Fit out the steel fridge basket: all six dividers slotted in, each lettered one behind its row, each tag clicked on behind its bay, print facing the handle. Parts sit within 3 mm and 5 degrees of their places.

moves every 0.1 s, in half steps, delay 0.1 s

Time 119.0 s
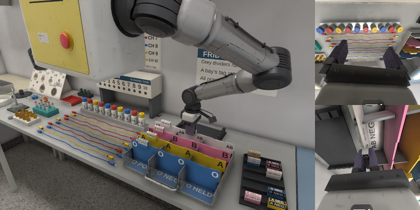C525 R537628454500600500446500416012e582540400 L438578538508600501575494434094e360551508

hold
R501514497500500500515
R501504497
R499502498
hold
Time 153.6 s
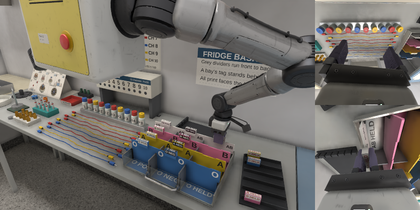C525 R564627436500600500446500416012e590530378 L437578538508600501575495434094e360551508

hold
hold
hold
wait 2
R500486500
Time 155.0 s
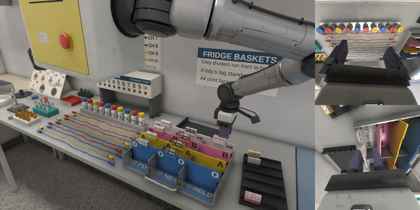C525 R567615423500600500449500414027e592520359 L437578538508600501575494434094e360551508

R528526393500492500500
R528526393500494500500
R525526392500494500500
R526526393500492500500
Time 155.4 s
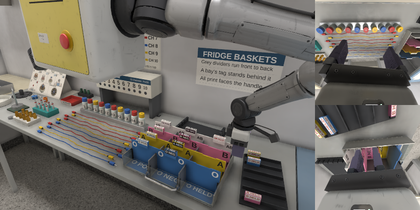C525 R573621400500600500453500412027e588516342 L437578538508600501575494434094e360551508

R526532398500492500500
R520550420499494498500
R512564448499496498500e502520514
R505560478
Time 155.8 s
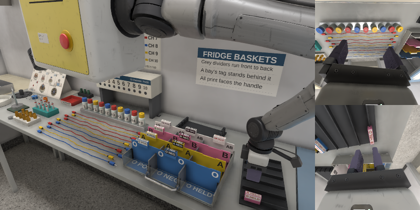C525 R578630381500600500458500409027e585516337 L437578537508600501575494434094e360551508

R504542494500498500500
R501522497
hold
hold
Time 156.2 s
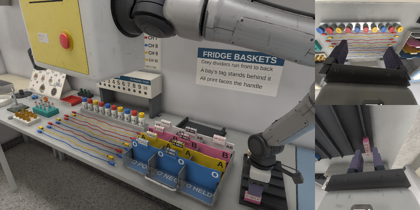C525 R578637379500600500459500409027e586520340 L437578538508600501575495434094e360551508

hold
R501516502
R500534500
R498546501
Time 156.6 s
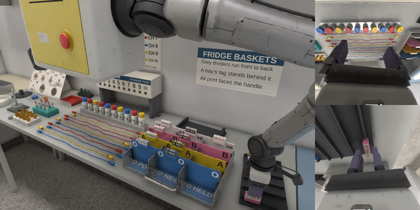C525 R579641379500600500459500409027e586522342 L437578538508600501575495434094e360551508

R498544501500500500473
R500532500
R502516499
hold
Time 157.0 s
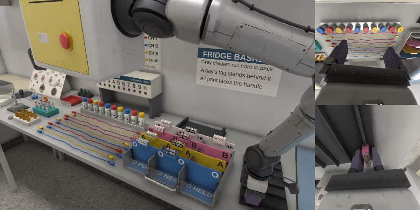C525 R578648379500600500459500409016e586527346 L437578538508600501575495434094e360551508

hold
hold
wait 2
R500486500
R498468501
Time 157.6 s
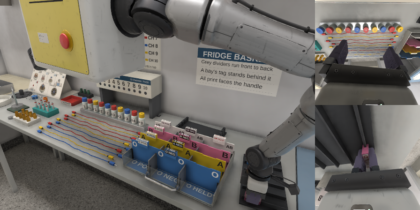C525 R578647379500600500459500409012e586526346 L437578538508600501575495434094e360551508

R496440506500502500500
R492418517500504500500
R482412537500506500500
R471418557500506500500
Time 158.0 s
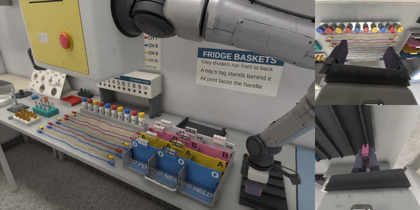C525 R577631383501600500457500410012e586517338 L437578537508600501575494434094e360551508

R461438577501508502500
R455456589501508502500e516508545
R450466598500508500500e522516567
R450470598500508500500
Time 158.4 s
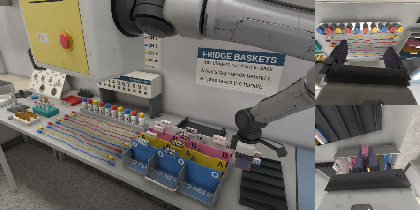C525 R569621398500600500452500412012e589518345 L437578538508600501575495434094e360551508

R449472596500508500500
R451476591500508500500
R462494575500506500500
R472514555501504502500
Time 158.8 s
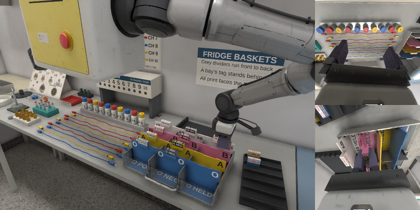C525 R559616418501600500447500415012e591523361 L437578538508600501575495434094e360551508

R485530529
R494534511500502500500
R500526500
R499514498
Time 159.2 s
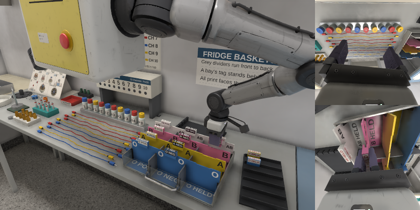C525 R556622423500600500446500416012e590528367 L437578538508600501575495434094e360551508

hold
R500502500
hold
hold
R500508500
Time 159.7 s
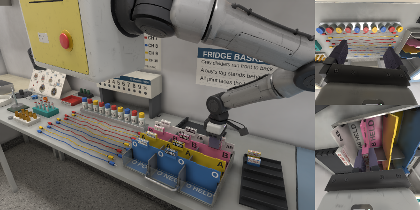C525 R556623423500600500446500416012e590528367 L437578538508600501575495434094e360551508

R500516500
R500522500e499508512
R500522500e498508514
R503524501
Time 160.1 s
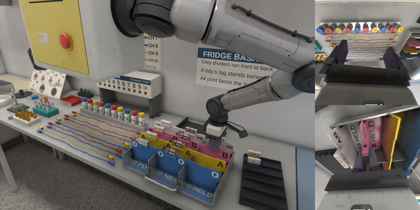C525 R556627423500600500446500416012e590530369 L437578538508600501575495434094e360551508

R500524500
R499524498
hold
hold
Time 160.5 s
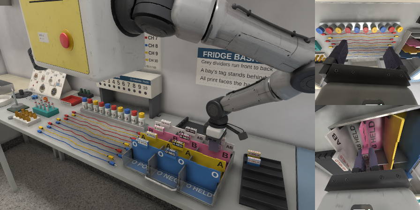C525 R556627423500600500446500416012e590530369 L438578538508600501575494434094e360551508

R501514497500500500515
R499504498
R499502498
hold
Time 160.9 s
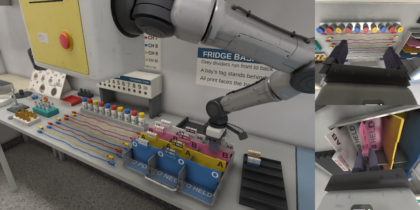C525 R556628423500600500446500416018e590530369 L437578538508600501575494434094e360551508

hold
hold
hold
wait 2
R502488499
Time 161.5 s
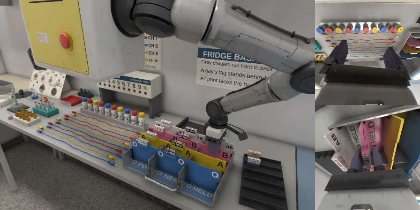C525 R556628423500600500446500416027e590530369 L437578538508600501575495434094e360551508

R502472499
R501448502
R503434501
R520444504500498500500
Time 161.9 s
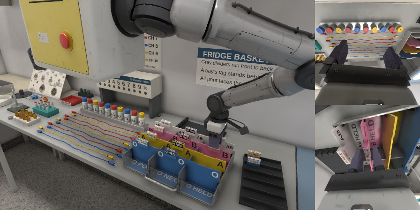C525 R556618423500600500446500416027e591525366 L437578538508600501575494434094e360551508

R540470510500496500500
R564498519500494500500
R583516523500492500500
R595526525500492500500e505492520
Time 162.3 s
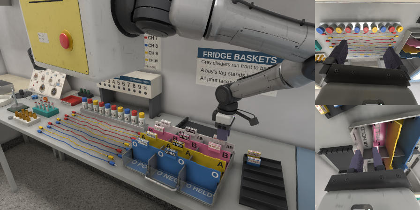C525 R568616426500600500449500414027e592521365 L437578538508600501575494434094e360551508

R598526526500494500500
R598526527500494500500
R596526526499492498500
R595530525501490497500
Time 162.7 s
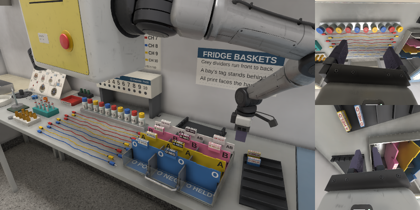C525 R589622432500600499454499411027e593522371 L437578538508600501575495434094e360551508

R590536524502490499500
R567552517500494500500
R540564510500496500500
R515558504
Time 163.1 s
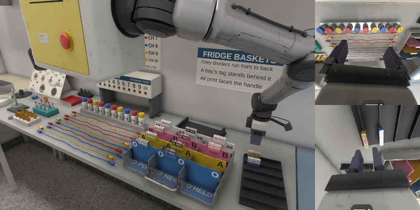C525 R604633436499600500459500409027e591529379 L437578538508600501575495434094e360551508

R504542500
R500520500e495508513
hold
hold
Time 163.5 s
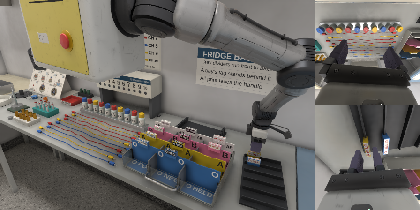C525 R604637436500600500459500409027e589532382 L437577538508600501575495434094e360551508

hold
hold
hold
R500518500
R500534500
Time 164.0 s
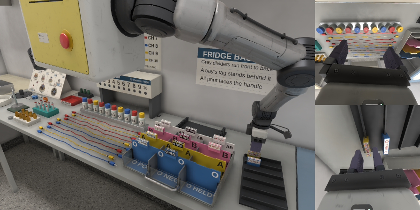C525 R605638436500600500459500409027e589533382 L438578538508600501575494434094e360551508

R497546499
R500546500500500500473
R500532500
R500516500
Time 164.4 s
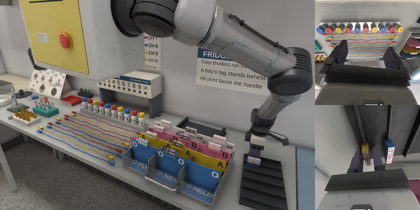C525 R604647436500600500459500409022e585539386 L437578538508600501575495434094e360551508

hold
R500502500
hold
hold
hold
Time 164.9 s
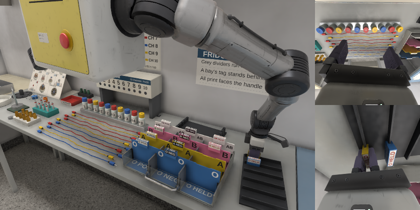C525 R604648436500600500459500409012e585540386 L437578538508600501575495434094e360551508

R500486500
R499466498
R496436495500502500500
R485412491500504500500e531432457
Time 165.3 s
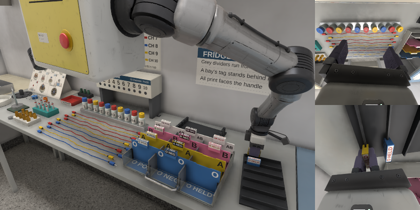C525 R604641436500600500458500409012e588535382 L437578538508600501575494434094e360551508

R464406484500504500500
R442414474498504501500
R420436464498506501500
R408454459500508500500
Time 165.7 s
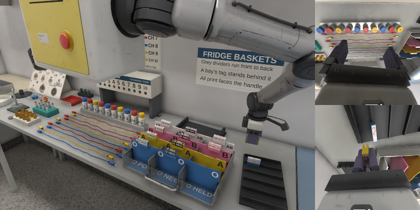C525 R593623431501600500455500411012e592522370 L437578538508600501575494434094e360551508

R399468454501508502500
R397474453499506503500
R397478453498506501500e496496467
R398478455500506500500e496498471
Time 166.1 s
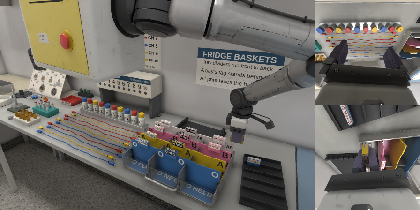C525 R572617421501600500451500413012e592520360 L437578538508600501575494434094e360551508

R398478455501506502500e495502474
R402484455499506503500
R419506462498506501500
R439532473500504500500
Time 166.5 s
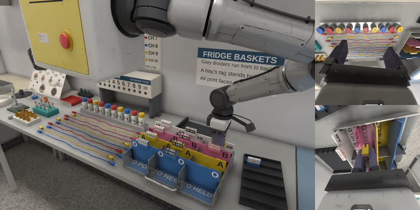C525 R550615411500600500446500416012e591522356 L437578538508600501575494434094e360551508

R465544485500502500500
R489542494
R500528500
R503514501
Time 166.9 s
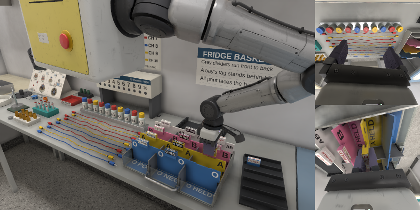C525 R547622410500600500446500416012e589528359 L437578538508600501575495434094e360551508

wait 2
R500500500
hold
R500502500
R500508500
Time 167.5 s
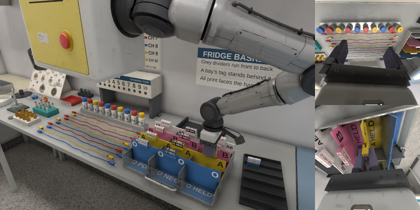C525 R547623410500600500446500416012e589528359 L437578538508600501575494434094e360551508

R500516500
R500522500
R500524500
R500524500
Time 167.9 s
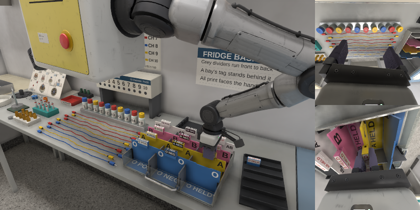C525 R547627410500600500446500416012e589531361 L437578538508600501575495434094e360551508

R500522500
R499524498
hold
hold
R499514498500502500515
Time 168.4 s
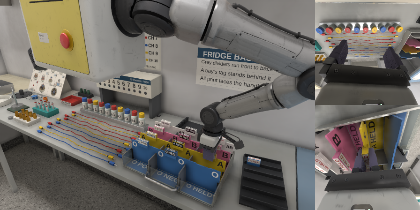C525 R547627410500600500446500416012e589531361 L438578537508600501575494434094e360551508

R499504498
R499502498
hold
hold
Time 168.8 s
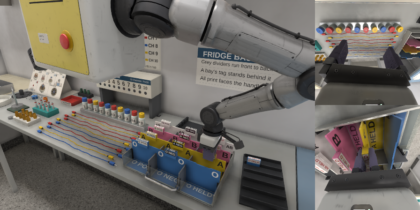C525 R547628410500600500446500416016e589531360 L437578538508600501575494434094e360551508

R500500500
hold
hold
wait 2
R500486500
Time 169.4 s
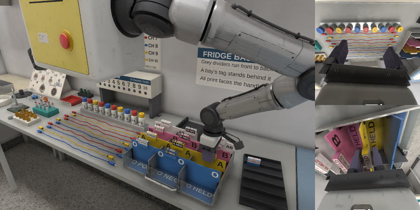C525 R547628410500600500445500416027e589531360 L437578538508600501575495434094e360551508

R500470500
R503444501500498500500e509466487
R508428503
R528438507500496500500
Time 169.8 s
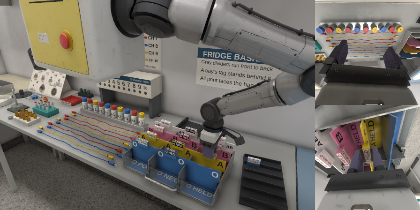C525 R548619410500600500446500416027e590525357 L437578538508600501575494434094e360551508

R550464512500494500500
R574494521500494500500
R591518526500494500500
R598530527500494500500
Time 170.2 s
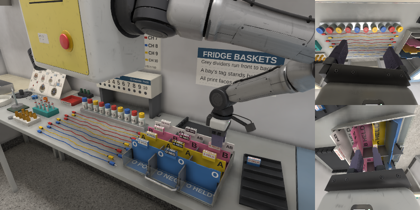C525 R560613413500600500449500414027e591519355 L437578538508600501575494434094e360551508

R599530529500492500500
R599530529499492498500
R598530527499494498500e506500537
R597532528500492500500
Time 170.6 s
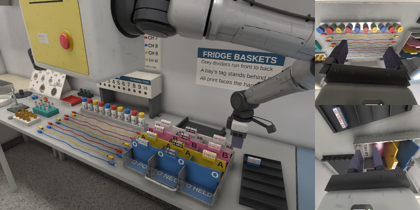C525 R581620419500600500454499411027e592519361 L437578538508600501575495434094e360551508

R593538525502492499500
R570554518502494499500
R543566511499496498500
R518560505
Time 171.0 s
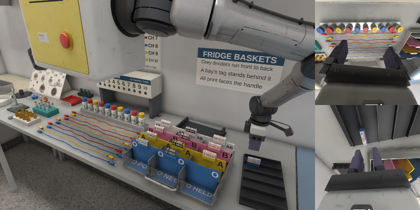C525 R599632424500600500458500409027e592525370 L437578538508600501575495434094e360551508

R503542503
R499520498
hold
R500500500
